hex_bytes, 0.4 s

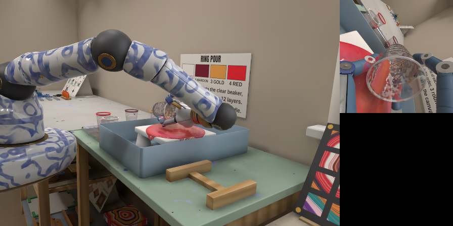R 3 161 893, -57 11 82, 68 -50 54, 60, tips 0 -40 147, 35 20 146, -29 17 146. Base. Camera 290, 1 18 98, 100 -4 0

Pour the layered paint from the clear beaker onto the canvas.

8618358649D14E6817AEF800800800800800800800800800800800800
